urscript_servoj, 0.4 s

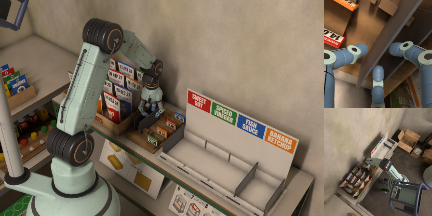R joints 15 24 110 4 39 -88, 432 -119 83, 0 1 -100, 34 94 1, 36, tips 0 -26 146, 23 13 146, -22 13 146. Torso joints 284. Base. Camera -719 -572 1146, 72 26 -64, 33 -94 -1
servoj([0.2640, 0.4196, 1.9235, 0.0633, 0.6789, -1.5313])
rq_move(191)
set_thumb([0.000, -0.026, 0.146])
set_index([0.023, 0.013, 0.146])
set_middle([-0.022, 0.013, 0.146])
set_torso([0.284])
set_base([0.000, 0.000, 0.0000])

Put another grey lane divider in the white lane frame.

servoj([0.2638, 0.4329, 1.9281, 0.0655, 0.6597, -1.5339])
rq_move(194)
set_thumb([0.000, -0.025, 0.147])
set_index([0.022, 0.013, 0.147])
set_middle([-0.022, 0.013, 0.147])
set_base([0.000, 0.000, -0.0001])
